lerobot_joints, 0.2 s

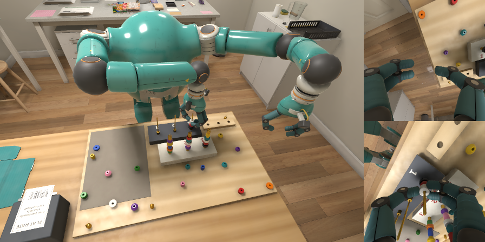R joints 127 28 -83 103 100 -81 64, 376 92 75, 0 0 -100, 80 61 0, 10, tips 0 -16 130, 12 12 131, -12 11 131. L joints 109 78 -62 86 -83 104 -80, 557 331 172, 0 2 -100, -42 -91 -1, 37, tips 0 28 129, 12 -26 131, -12 -26 130. Torso joints 379. Base. Camera 840 -95 622, -65 20 -74, 24 97 5
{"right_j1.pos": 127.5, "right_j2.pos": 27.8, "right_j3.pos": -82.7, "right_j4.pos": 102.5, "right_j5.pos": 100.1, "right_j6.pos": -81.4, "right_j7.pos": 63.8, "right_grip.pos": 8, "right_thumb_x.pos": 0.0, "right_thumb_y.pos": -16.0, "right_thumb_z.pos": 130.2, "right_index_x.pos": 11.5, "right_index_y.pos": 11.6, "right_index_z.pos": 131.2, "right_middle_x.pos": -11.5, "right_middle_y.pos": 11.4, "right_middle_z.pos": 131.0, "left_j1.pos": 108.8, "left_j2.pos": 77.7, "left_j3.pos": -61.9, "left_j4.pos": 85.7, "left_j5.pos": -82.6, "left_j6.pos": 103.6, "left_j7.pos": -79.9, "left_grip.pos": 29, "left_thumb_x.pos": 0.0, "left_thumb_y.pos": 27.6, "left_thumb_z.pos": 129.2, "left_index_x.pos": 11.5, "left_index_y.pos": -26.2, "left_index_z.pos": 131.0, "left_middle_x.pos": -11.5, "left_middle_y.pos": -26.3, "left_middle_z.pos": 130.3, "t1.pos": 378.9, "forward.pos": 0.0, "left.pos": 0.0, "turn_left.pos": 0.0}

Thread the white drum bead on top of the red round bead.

{"right_j1.pos": 127.5, "right_j2.pos": 27.8, "right_j3.pos": -82.7, "right_j4.pos": 102.5, "right_j5.pos": 100.1, "right_j6.pos": -81.4, "right_j7.pos": 63.9, "right_grip.pos": 7, "right_thumb_x.pos": 0.0, "right_thumb_y.pos": -16.0, "right_thumb_z.pos": 130.2, "right_index_x.pos": 11.5, "right_index_y.pos": 11.6, "right_index_z.pos": 131.2, "right_middle_x.pos": -11.5, "right_middle_y.pos": 11.4, "right_middle_z.pos": 131.0, "left_j1.pos": 108.8, "left_j2.pos": 77.7, "left_j3.pos": -61.9, "left_j4.pos": 85.7, "left_j5.pos": -82.6, "left_j6.pos": 103.6, "left_j7.pos": -79.9, "left_grip.pos": 29, "left_thumb_x.pos": 0.0, "left_thumb_y.pos": 27.9, "left_thumb_z.pos": 129.6, "left_index_x.pos": 11.5, "left_index_y.pos": -26.3, "left_index_z.pos": 131.0, "left_middle_x.pos": -11.5, "left_middle_y.pos": -26.3, "left_middle_z.pos": 130.2, "t1.pos": 378.9, "forward.pos": 0.0, "left.pos": 0.0, "turn_left.pos": 0.0}
